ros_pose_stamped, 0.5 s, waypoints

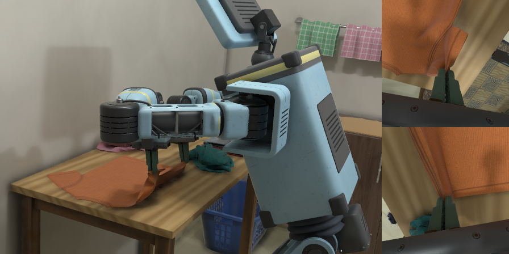R 402 -157 848, -20 1 -98, 98 -2 -20, 3. L 369 169 914, -13 0 -99, -97 -19 13, 4. Base. Camera -306 1506 1461, 37 -89 -26, -91 -40 8
right_pose: {position: {x: 0.4021, y: -0.1571, z: 0.8478}, orientation: {x: -0.711, y: -0.695, z: 0.071, w: 0.073}}
right_gripper: {position: 0.0025}
left_pose: {position: {x: 0.3688, y: 0.1692, z: 0.9137}, orientation: {x: 0.769, y: -0.636, z: -0.051, w: 0.041}}
left_gripper: {position: 0.0037}
base: {forward: 0.0000, left: 0.0000, turn_left: 0.000}

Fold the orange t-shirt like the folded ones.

right_pose: {position: {x: 0.4310, y: -0.1606, z: 0.8578}, orientation: {x: -0.705, y: -0.690, z: 0.113, w: 0.115}}
right_gripper: {position: 0.0014}
left_pose: {position: {x: 0.4450, y: 0.1702, z: 0.9337}, orientation: {x: 0.701, y: -0.706, z: -0.072, w: 0.069}}
left_gripper: {position: 0.0004}
base: {forward: -0.0002, left: 0.0001, turn_left: 0.000}
